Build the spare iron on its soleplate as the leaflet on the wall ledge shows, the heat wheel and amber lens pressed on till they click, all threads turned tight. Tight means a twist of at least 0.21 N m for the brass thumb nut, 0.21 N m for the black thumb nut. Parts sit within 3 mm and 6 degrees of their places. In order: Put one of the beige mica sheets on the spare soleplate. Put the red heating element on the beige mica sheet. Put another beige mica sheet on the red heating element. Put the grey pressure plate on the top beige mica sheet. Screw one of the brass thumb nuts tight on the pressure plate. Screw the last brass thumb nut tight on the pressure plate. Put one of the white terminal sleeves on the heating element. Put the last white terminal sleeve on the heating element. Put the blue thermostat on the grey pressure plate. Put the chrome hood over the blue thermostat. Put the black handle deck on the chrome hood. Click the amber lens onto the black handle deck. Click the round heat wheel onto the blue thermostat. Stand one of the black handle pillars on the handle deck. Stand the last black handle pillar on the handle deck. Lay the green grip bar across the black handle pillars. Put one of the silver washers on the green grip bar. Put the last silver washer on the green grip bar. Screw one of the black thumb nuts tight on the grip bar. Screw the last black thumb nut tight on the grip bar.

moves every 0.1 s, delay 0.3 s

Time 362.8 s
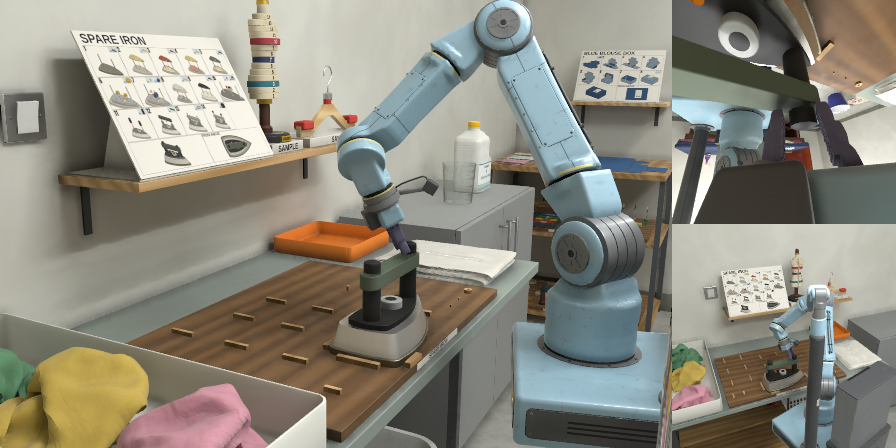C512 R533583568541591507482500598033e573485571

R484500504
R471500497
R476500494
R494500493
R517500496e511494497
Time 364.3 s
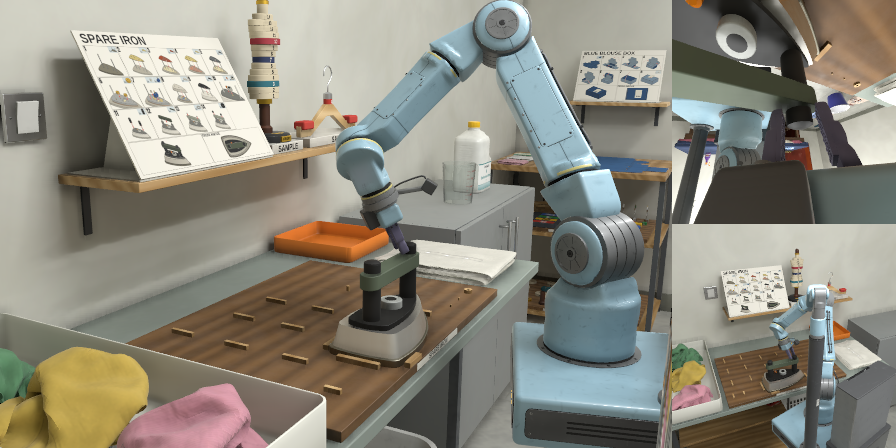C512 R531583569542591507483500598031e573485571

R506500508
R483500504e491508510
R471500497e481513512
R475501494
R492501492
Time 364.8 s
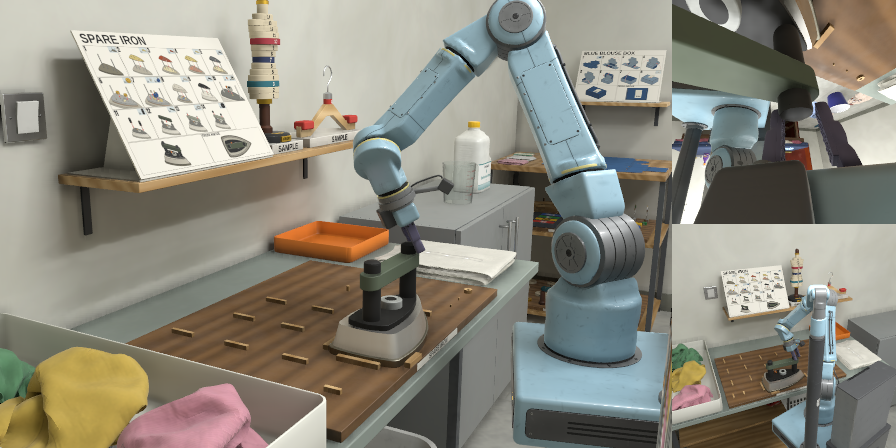C512 R539583571541591507482500598031e578483569

R517499496
R529499503
R523500507
R508500508
R492500503
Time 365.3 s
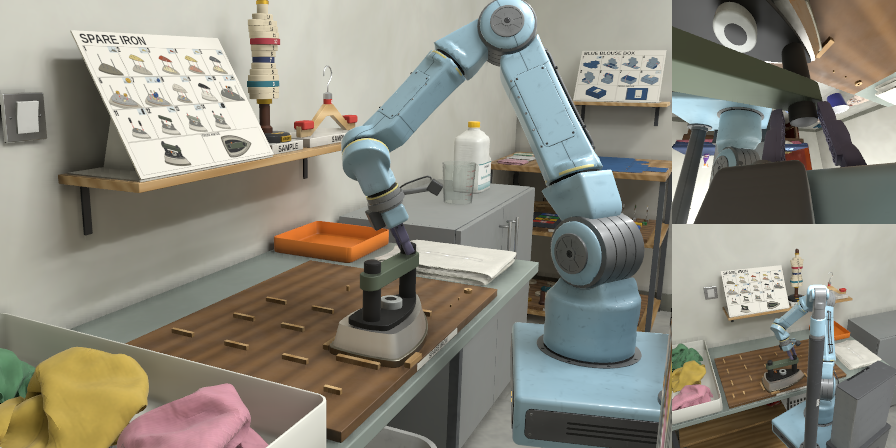C512 R535583569541591508482500598033e575484570

R486500496
R488500496
hold
hold
hold
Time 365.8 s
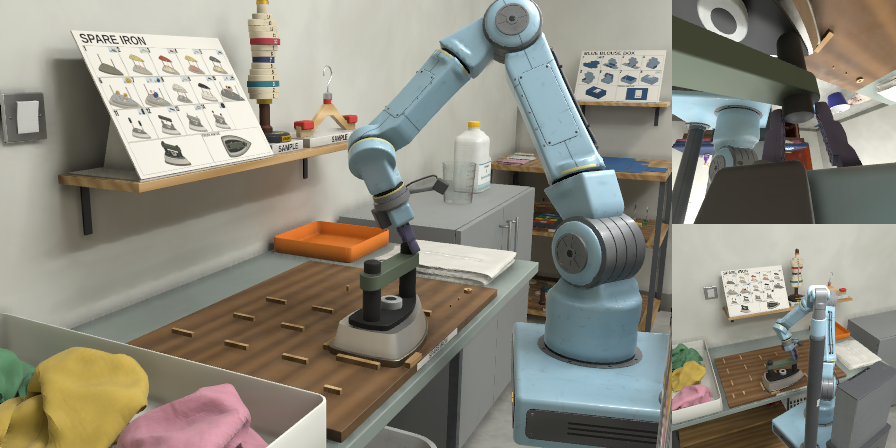C512 R537583570541591507482500598031e577484570

R499501500500500500468
R500500500
hold
hold
hold
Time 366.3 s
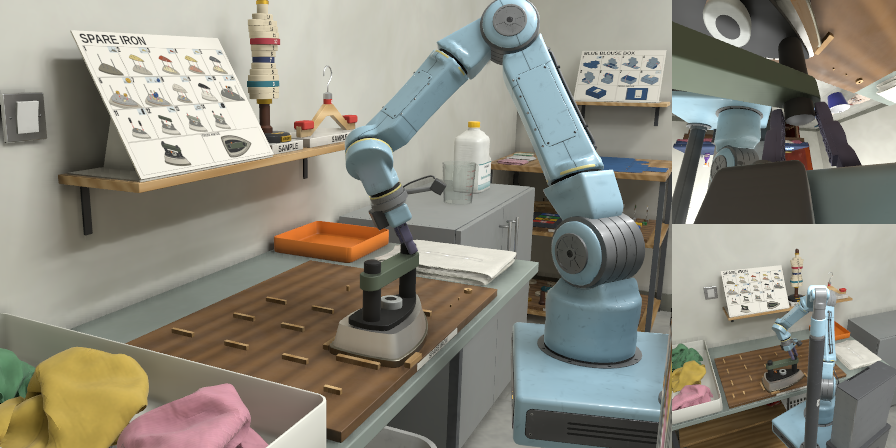C512 R535583570541591507482500598030e576484570

hold
R500500499500502500500
R499500499500509500500
R498500498500517500500
R498499498500521499500e500504509
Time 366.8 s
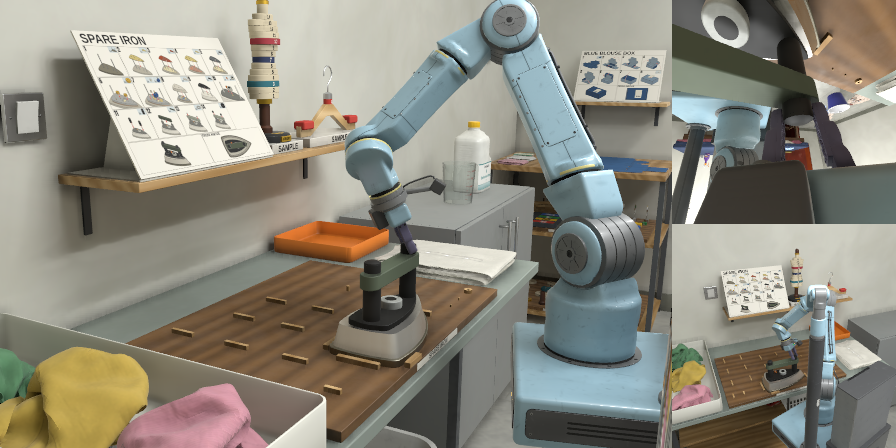C512 R535583570541591507482500598028e576484570

R498499498499521499500
R498499498499516500500
R499500499500511500500
R500500500500500500500
hold
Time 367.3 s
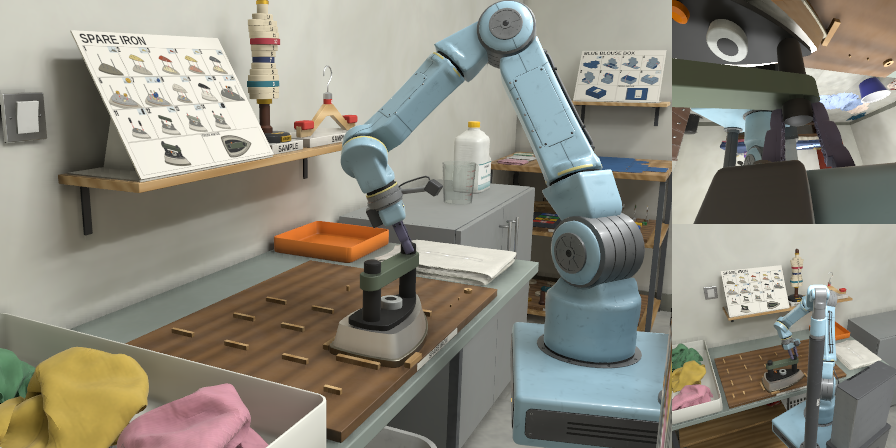C512 R534583570542591495512500599028e576486573

hold
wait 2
R500500499500502500500
R499500499500504500500
R499500499500504500500
hold
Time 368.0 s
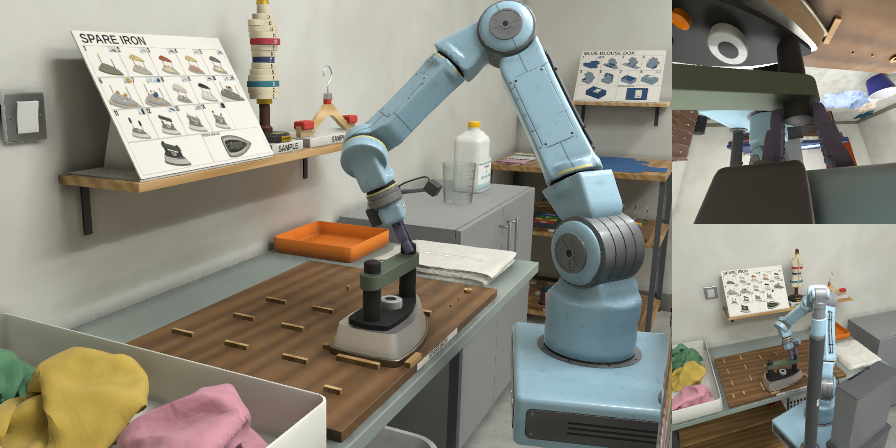C512 R534583570542591494514500599028e576486573

hold
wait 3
R500500499500501500510
R500500499500501500509
hold
hold
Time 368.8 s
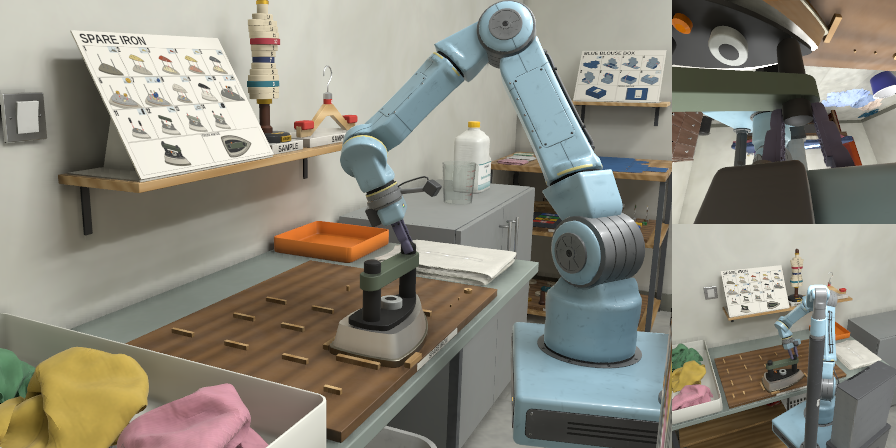C512 R534583570541591493518500598028e576486573

hold
hold
R500485500
R501470498500500500523
R508461494
R515459491
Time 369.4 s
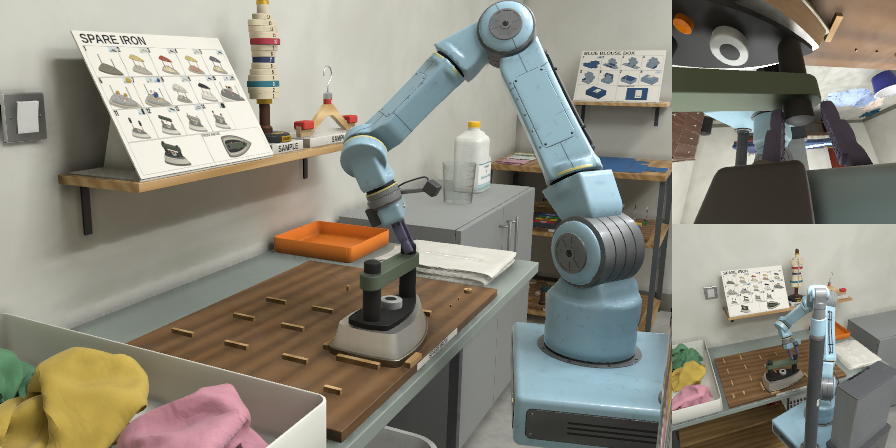C512 R534583570541591492518500598037e576486573

R516463491
R512473493
R505485497
hold
hold
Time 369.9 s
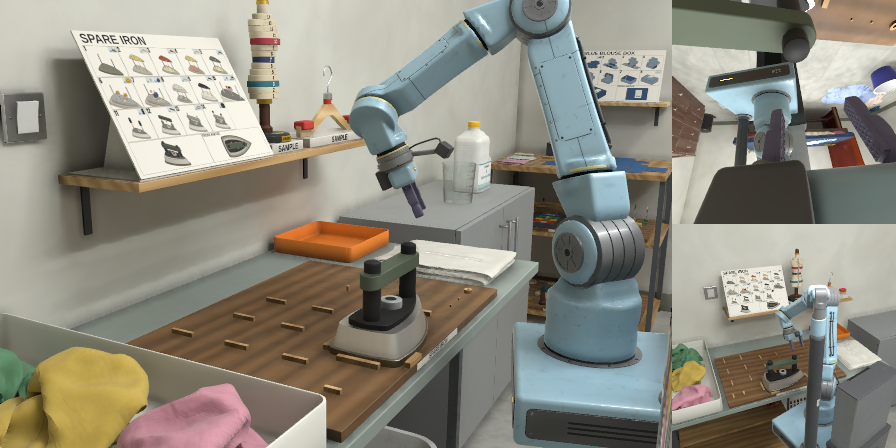C512 R539564566541591492519500598060e587476558

hold
hold
hold
hold
hold
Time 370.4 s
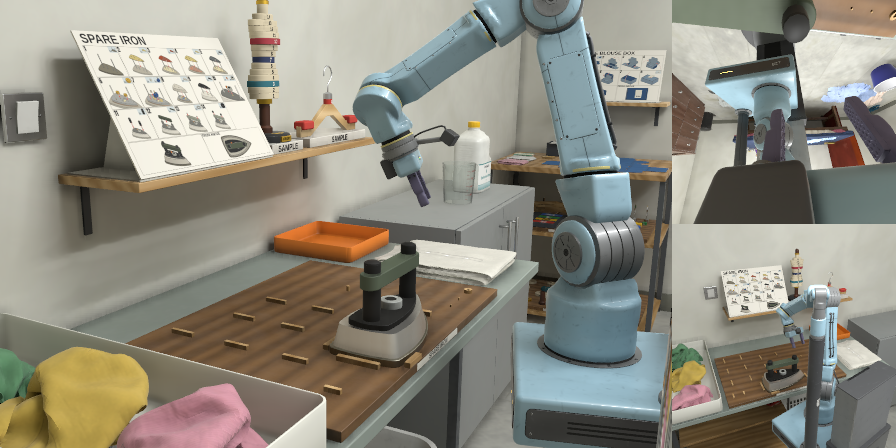C512 R540560565541591492519500598060e589475554

hold
hold
hold
hold
hold
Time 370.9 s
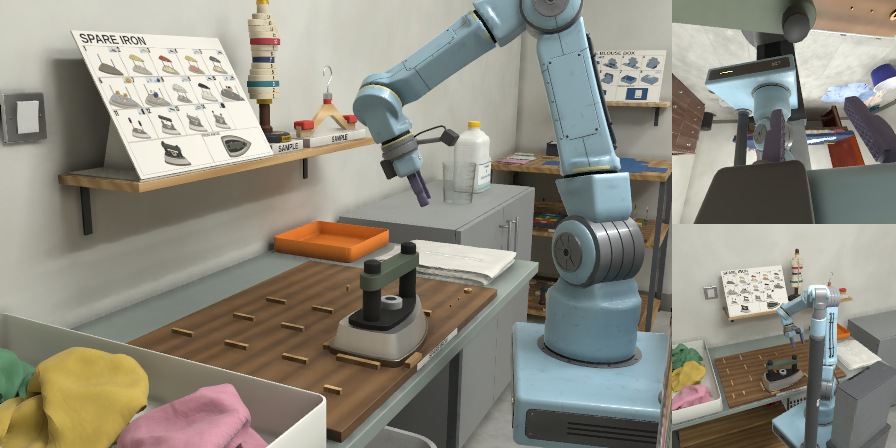C512 R540560565541591492519500598060e589475554

hold
hold
hold
hold
hold
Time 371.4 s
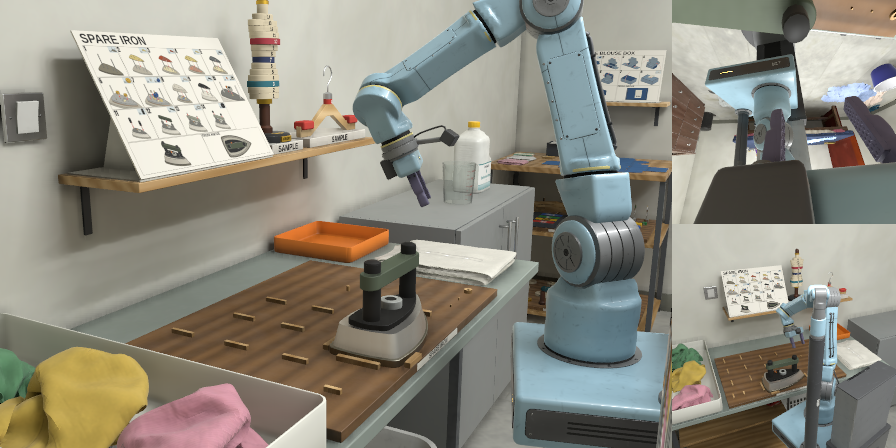C512 R540560565541591492519500598060e589475554

done
